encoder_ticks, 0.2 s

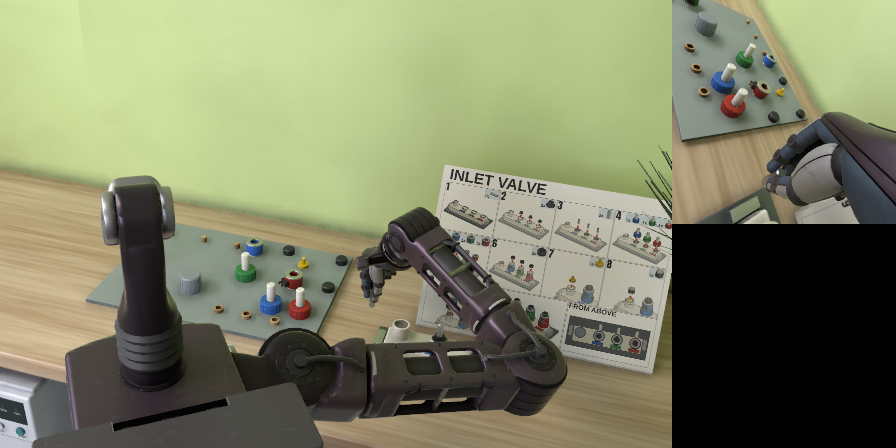R joints 122 106 -106 123 79 -72 20, 366 -410 121, 0 1 -100, 100 -4 0, 2, tips 13 32 105, 20 46 106, 5 47 105, -8 35 50, -18 34 46. Torso joints 658. Base. Camera -581 62 877, 79 -33 -51, -36 -93 5
3435,3258,843,3442,2943,1228,2274,2,13,32,105,20,46,106,5,47,105,-8,35,50,-18,34,46,658,0,0,2048

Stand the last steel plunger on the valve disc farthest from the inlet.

3330,3321,968,3352,3077,1237,2019,0,14,40,102,19,42,105,5,44,104,-8,35,50,-18,34,46,659,0,0,2048
